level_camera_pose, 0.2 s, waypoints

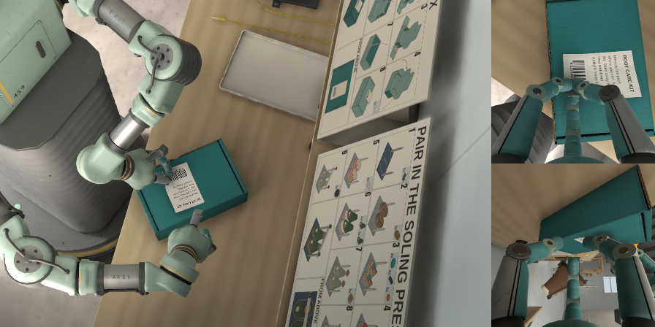R -61 1462 382, 14 77 63, -76 -33 56, 31, tips 0 -24 147, 20 12 147, -20 12 147. L -141 1488 525, 55 81 21, 69 -29 -67, 0, tips 0 6 146, 7 -4 146, -8 -5 147. Base. Camera 1593, 3 94 35, 100 -4 0
R485866345514577563424467556031t500500500i500500500m500500500 L465872381555581521569471433000t500500500i500500500m500500500 B500500500

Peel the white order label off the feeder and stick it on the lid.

R484866351515576563425467557032 Lt500495497i495503497m506504496
